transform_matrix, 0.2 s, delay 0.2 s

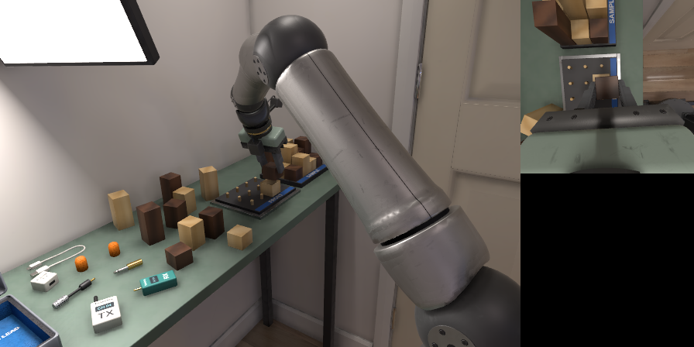R 575 -384 99, 1 -41 -91, -100 -5 1, 39. Base. Camera 19 384 462, 57 -73 -37, -80 -60 -5
matrix: 0.051 -0.999 0.014 0.575 -0.912 -0.053 -0.407 -0.384 0.407 0.008 -0.914 0.099; gripper: 0.039
base: 0.000 0.000 0.000

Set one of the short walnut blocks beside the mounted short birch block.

matrix: 0.017 -1.000 0.005 0.591 -0.913 -0.017 -0.407 -0.433 0.407 0.003 -0.913 0.092; gripper: 0.029
